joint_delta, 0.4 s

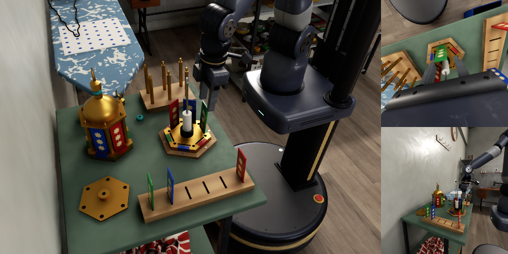R joints -22 16 107 -2 52 22, 391 124 139, 8 0 -100, -1 100 0, 46. Torso joints 480. Base. Camera 671 752 683, -25 -68 -68, -94 34 0

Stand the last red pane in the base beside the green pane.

R380530424500563623506 B500500500
